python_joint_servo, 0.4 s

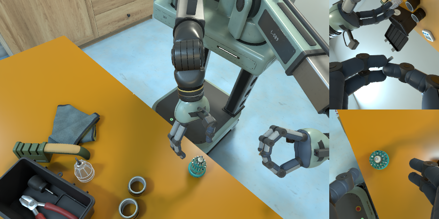R joints -40 95 222 12 -76 57, 572 330 131, 12 37 -92, 95 -31 0, 74, tips 0 -46 146, 12 45 147, -12 45 147. L joints 58 82 119 84 -97 -144, 522 466 209, 76 -64 -8, 41 58 -70, 0, tips 0 7 129, 12 -4 130, -12 -4 130. Torso joints 534. Camera 846 456 629, -47 -42 -78, -71 71 5
right.servo_j([-0.693, 1.653, 0.222, 0.215, -1.318, 0.994])
right.gripper.move(0.074)
right.move_thumb(0.000, -0.046, 0.146)
right.move_index(0.012, 0.045, 0.147)
right.move_middle(-0.012, 0.045, 0.147)
left.servo_j([1.005, 1.433, 0.119, 1.471, -1.692, -2.507])
left.gripper.move(0.000)
left.move_thumb(0.000, 0.007, 0.129)
left.move_index(0.012, -0.004, 0.130)
left.move_middle(-0.012, -0.004, 0.130)
torso.move(0.534)

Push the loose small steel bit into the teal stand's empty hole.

right.servo_j([-0.726, 1.645, 0.241, 0.209, -1.307, 1.008])
right.move_thumb(0.000, -0.047, 0.145)
right.move_index(0.012, 0.045, 0.146)
right.move_middle(-0.012, 0.045, 0.146)
left.servo_j([1.022, 1.421, 0.120, 1.506, -1.695, -2.531])
left.move_thumb(0.000, 0.005, 0.127)
left.move_index(0.012, -0.003, 0.128)
left.move_middle(-0.012, -0.003, 0.129)
